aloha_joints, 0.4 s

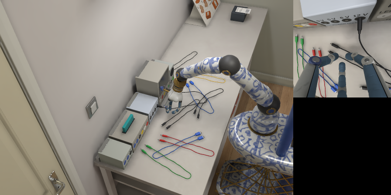R joints -24 36 -31 102 -129 -47 -94, 572 83 902, 18 30 -94, -49 -80 -35, 21, tips 0 -19 147, 16 9 147, -15 9 147. Torso joints 513. Base. Camera 68 1230 2287, 35 -61 -71, -90 -43 -8
[-0.422, 0.625, -0.534, 1.785, -2.252, -0.815, -1.649, 0.15, 0.000, -0.019, 0.147, 0.016, 0.009, 0.147, -0.015, 0.009, 0.147, 0.513, 0.000, 0.000, 0.000]

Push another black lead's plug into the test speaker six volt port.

[-0.447, 0.711, -0.512, 1.692, -2.301, -0.844, -1.654, 0.15, 0.000, -0.018, 0.147, 0.016, 0.009, 0.147, -0.016, 0.009, 0.147, 0.513, 0.000, 0.000, 0.000]
